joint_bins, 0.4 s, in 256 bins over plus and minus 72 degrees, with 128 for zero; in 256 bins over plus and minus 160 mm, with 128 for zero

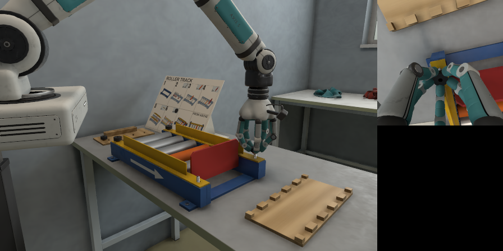R joints -7 46 90 0 44 -131, 646 76 101, 0 0 -100, -75 66 0, 23, tips 0 -18 146, 18 -6 146, 12 17 146, -12 16 146, -19 -6 146. Torso joints 732. Base. Camera 251 -632 378, 25 94 -26, 97 -26 -2

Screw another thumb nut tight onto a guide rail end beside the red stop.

128 130 127 128 126 128 13 128 128 128 128 128 128 128 128 128 128 128 128 128 128 128 128 128 128 128
